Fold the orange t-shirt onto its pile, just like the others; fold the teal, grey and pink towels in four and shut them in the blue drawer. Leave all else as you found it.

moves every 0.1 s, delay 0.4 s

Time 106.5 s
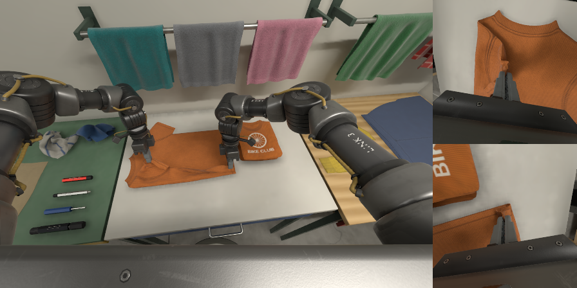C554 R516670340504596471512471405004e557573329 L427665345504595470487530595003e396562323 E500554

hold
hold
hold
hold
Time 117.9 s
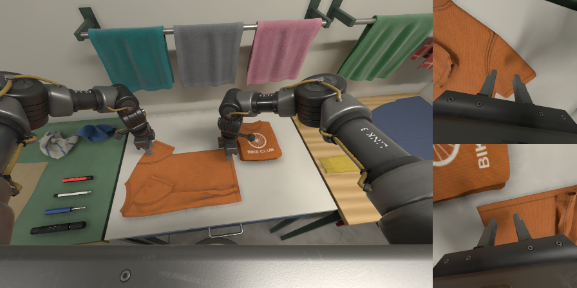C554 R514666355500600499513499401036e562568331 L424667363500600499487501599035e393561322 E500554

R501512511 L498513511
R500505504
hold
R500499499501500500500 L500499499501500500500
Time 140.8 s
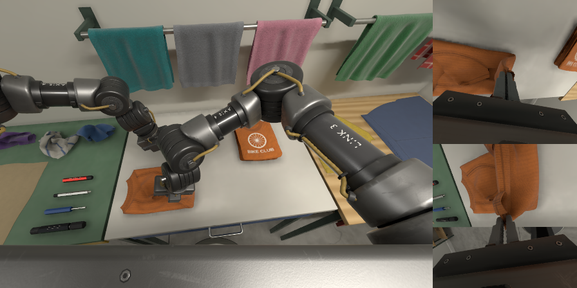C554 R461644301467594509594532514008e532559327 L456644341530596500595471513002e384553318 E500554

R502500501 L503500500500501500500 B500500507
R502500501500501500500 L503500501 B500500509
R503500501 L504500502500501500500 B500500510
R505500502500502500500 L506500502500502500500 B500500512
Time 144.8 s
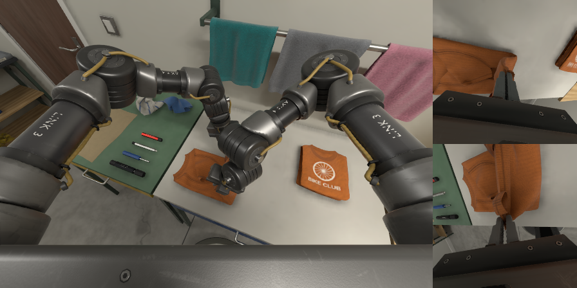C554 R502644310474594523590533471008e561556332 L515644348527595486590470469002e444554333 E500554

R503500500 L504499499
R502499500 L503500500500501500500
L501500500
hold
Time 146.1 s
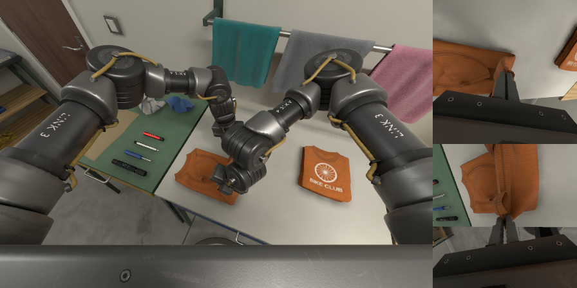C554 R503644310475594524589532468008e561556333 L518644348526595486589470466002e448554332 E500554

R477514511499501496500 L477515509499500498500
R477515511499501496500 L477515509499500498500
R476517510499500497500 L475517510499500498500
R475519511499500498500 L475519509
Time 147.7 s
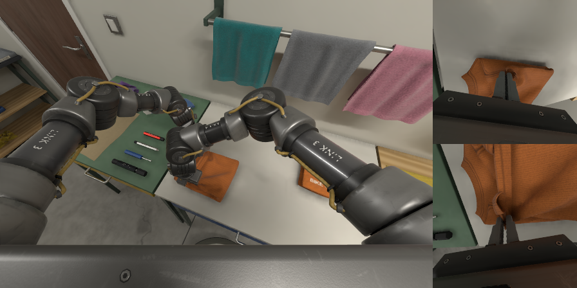C554 R471669325492598518593515465008e530572323 L485669360535592482586461467002e427570331 E500554

hold
hold
L500500501
L500500501
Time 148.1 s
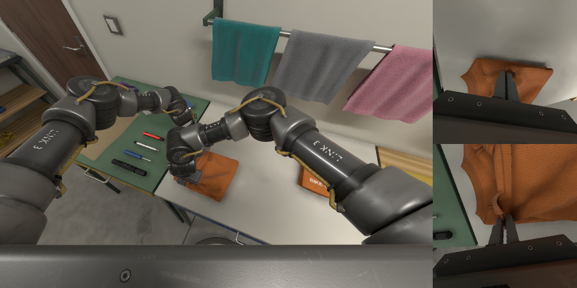C554 R471668325491598519593515465008e530572323 L485668361535592482586461467002e427570331 E500554

hold
hold
R502506499 L496506503501500503500
R502511499500500500505 L491511506502500505510
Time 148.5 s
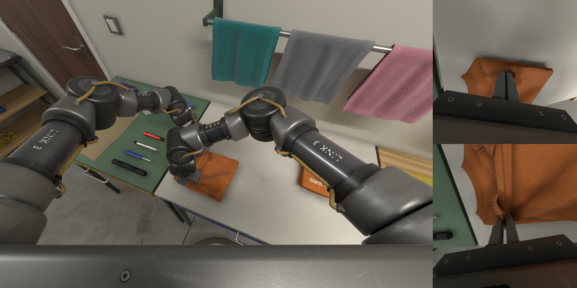C554 R470668325491598519593515465008e529572323 L485668361535592482586461467002e427570331 E500554

R501510500500500501500 L490510506502500506507
R499504501500500502510 L492504504502500506516
R497500501 L495500502503500506500
R496499501501500502509 L496499501503500506516
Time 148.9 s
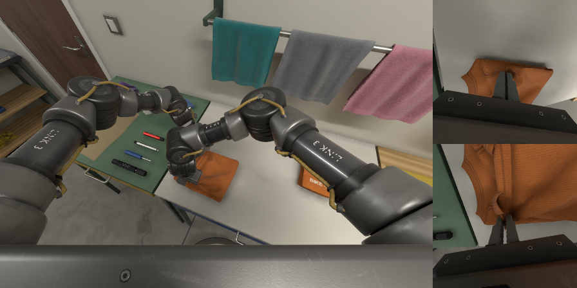C554 R471669325491598519593515465008e530572323 L484669361534593483586462467002e428570331 E500554

R494499502501500503500 L496500501502500506500
R493499503501500503500 L495500502502500506500
R490499504502500504500 L492501503502500506500
R487499505503500506500 L489501504502500506500
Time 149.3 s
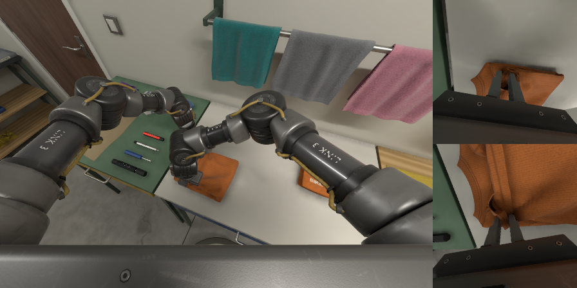C554 R471672325490598519592516465019e530574323 L481672363527595485589469466015e430570331 E500554

R483500506503500507500 L485502505502500506500
R481500507503499507500 L483502506502501506500
R479500507503499507500e504511498 L483502507502501505500
R480499507503499508500e506515498 L483501507502500505500
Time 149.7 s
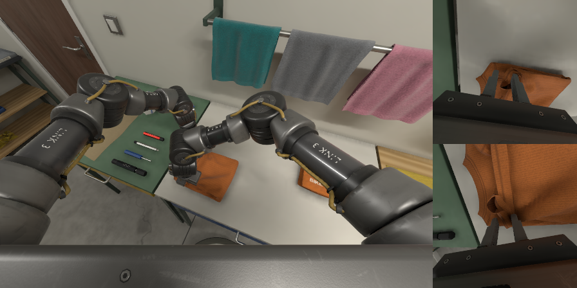C554 R468671326486597520592521466028e530575323 L479672364518598489591479465028e432569331 E500554

R483498507502500507500e506513498 L484500507502500505500
R485496507503500507500e504505500 L487497505502500504500
R486493506503500507500e503501501 L488494504502500504500
R488492504503499506500 L489493503501500503500
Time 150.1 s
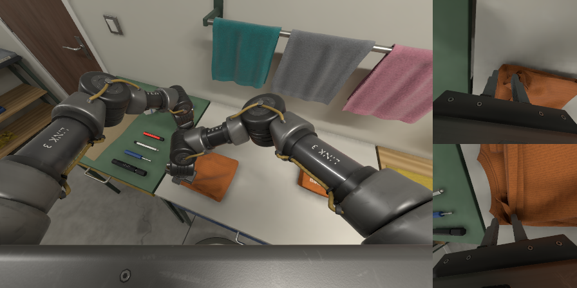C554 R460671329477594524590531468028e531577322 L473673366511599491592487464028e434568332 E500554

R492493502 L493494503501500502500
hold
hold
hold
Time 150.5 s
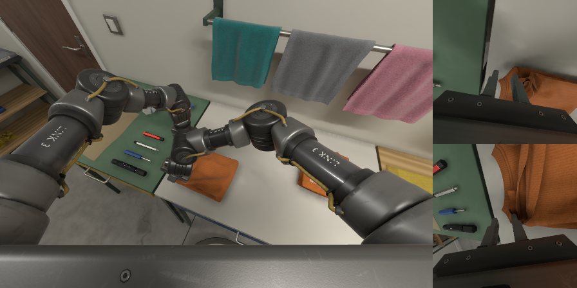C554 R454670332468591528586540469028e532580322 L467671369505600494593493464028e432566332 E500554

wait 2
L501500499
R501500500
L501500499
hold
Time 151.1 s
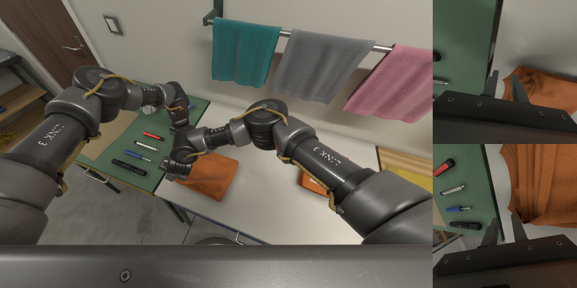C554 R452668332465589528585543470028e533580322 L465670369503600495593495464028e432565332 E500554

hold
hold
R504491496499500499500 L504490499499500499500
R508483493498501497500 L508481498499500498500
R513479491498501495500 L512476497499500497500
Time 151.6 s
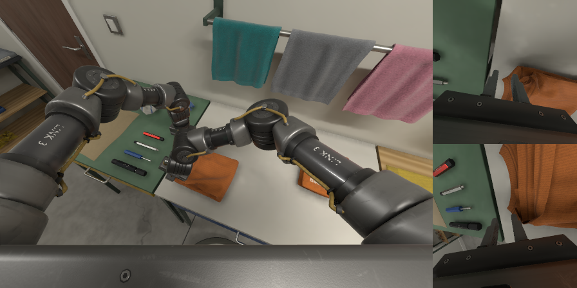C554 R452668332465589528585543470028e533580322 L465670369503600495593495464028e432565332 E500554

R516482490498500494503 L514480495499500497503
R520484490498500493500 L516482495499500497500
R523487490497501492506 L518486494500500498505
R528489489496501491500 L520487494
R532490487496501490503 L523488493500500500503
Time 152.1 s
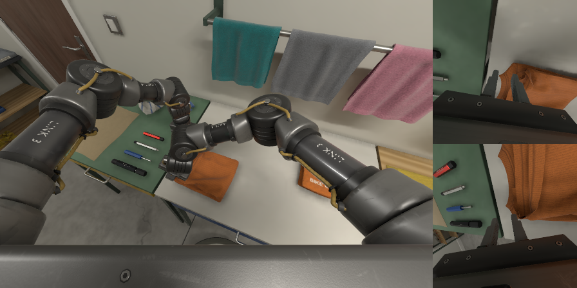C554 R455663330468591527586540469028e534576324 L468665368505600494593493464028e431561332 E500554

R537491486496500490500 L526489492500500500500e515492500
R540493484496500490503e506480506 L528491490501500500503e517492500
R544495483496501490500e505472506 L530493490
R543497483496501491500e506476505 L530495490
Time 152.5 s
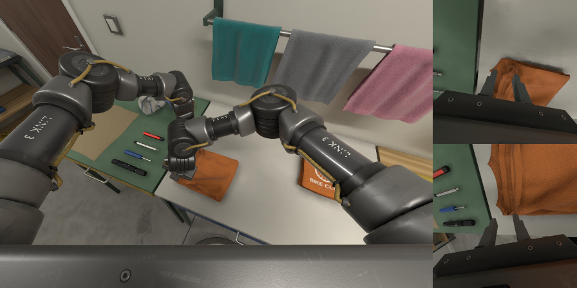C554 R463658327476594525589531467034e535571325 L474659367508599494593490464033e431557333 E500554

R530499488497501493500 L520497493
R513500494
hold
hold
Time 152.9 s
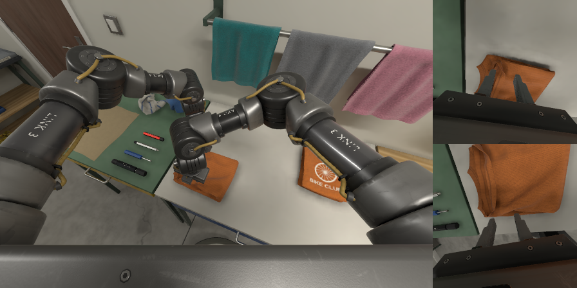C554 R477655321488597520592518466040e537564328 L484655363508600494593490464039e438555333 E500554

hold
hold
B500500499
B500500490
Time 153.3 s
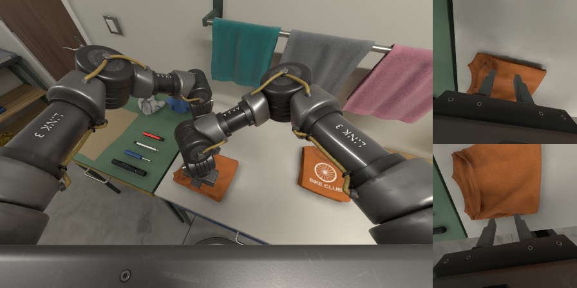C554 R487654317496598517593510464040e539561329 L490654361508600495593490464039e441555333 E500554

L500500500 B500500473
R501500500 L502500500 B500500454
B500500441
B500500437
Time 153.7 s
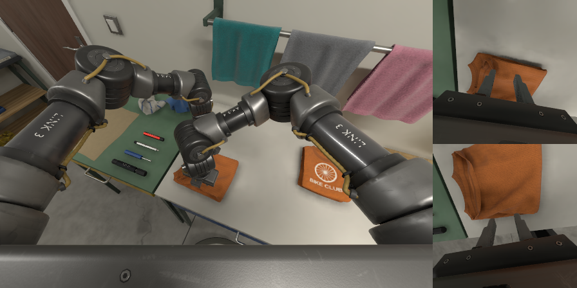C554 R487654317496599517593510464040e539561329 L490654361508600494593490464039e441555333 E500554

B500500439
B500500450
B500500468
hold
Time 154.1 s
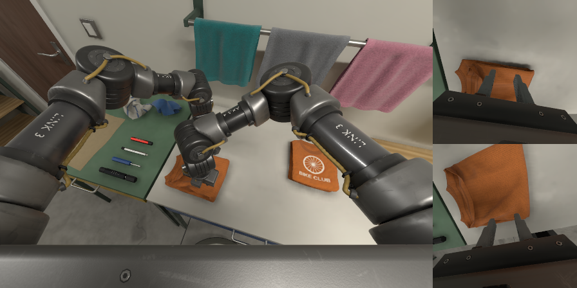C554 R487654317496599517593509464040e540561328 L491654361509599494593490464039e442555333 E500554

R497500500 L497500500
hold
hold
hold
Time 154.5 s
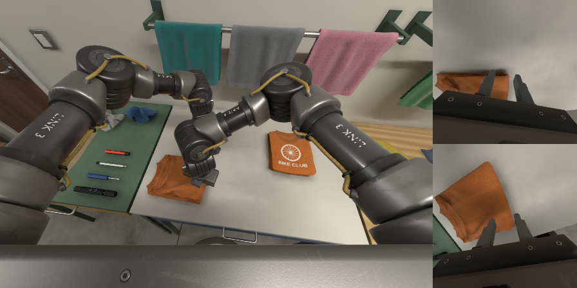C554 R487654317496599517593510464040e538561329 L491654361508600494593491464039e441555333 E500554

hold
R498507495500495501497 L500507491501495504497
R494514490500490502496 L498514482502491509496
R492519486501487502500 L498519476502488511500
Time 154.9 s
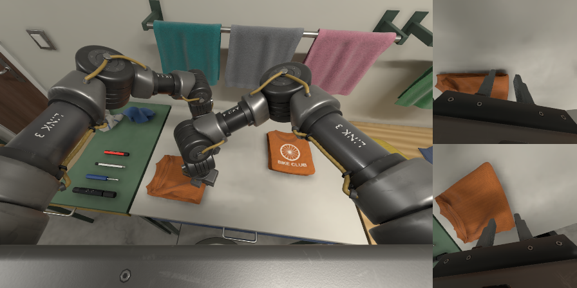C554 R487654317496599517593510464040e539561328 L491654361508599494593490464039e442555333 E500554

R492519486501487502500 L498518476502488512500
R492519486501488502497 L499519475501487512500
R493518488500488502500 L499518477502488511500
R495511492 L499512485501492507500
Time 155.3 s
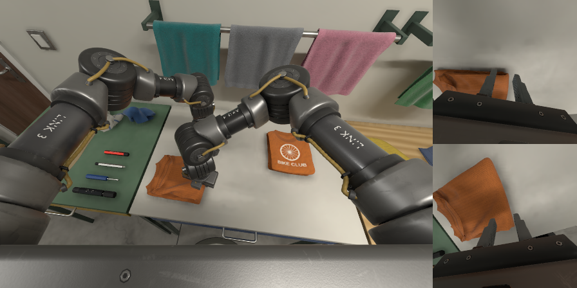C554 R486657316494598516595511470036e539563328 L490657358503600496595496469035e443556333 E500554

R498504497500497501500 L499505494501497503497
hold
R500500500
hold
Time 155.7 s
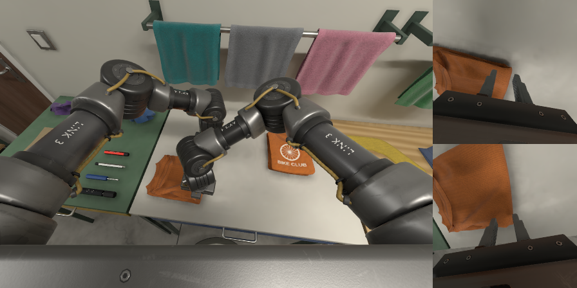C554 R482664310489598516598513487033e537569327 L490664349488599498598511486035e450562331 E500554

hold
hold
hold
R500505500 L500505500
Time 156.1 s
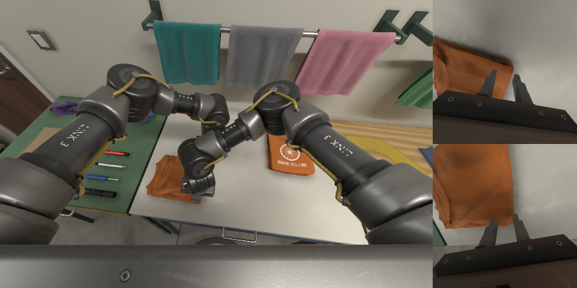C554 R482665309488598516598514489033e537570327 L489666347486599498598514489035e452563331 E500554

R501510500 L500511500
R501514500 L501515499
R501514500 L501514500
R501514499 L501514500
R501514499 L501514499
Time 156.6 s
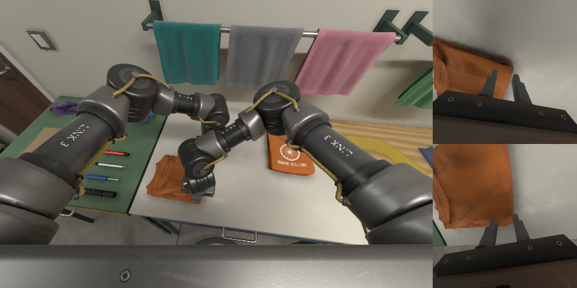C554 R482666310488598516598514489033e537571327 L489666347486599498598514489032e452563331 E500554

R500514499 L501514500500500500500
R500513500e503513497 L501513500
R501509500e503510498 L500509500
R501504500500500500496e502505499 L500503500500500500496
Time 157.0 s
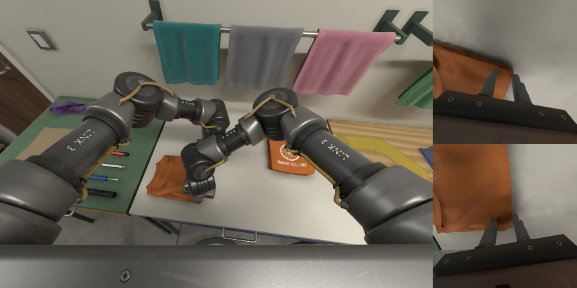C554 R482671310488598516598514489033e538575326 L490671347486599498598514488032e454568330 E500554

R500501500e500502499 L499502500
R499502501500500500490 L498502500500500500493
R499502501 L498502500
R500502501500500499495 L498502500500500500494
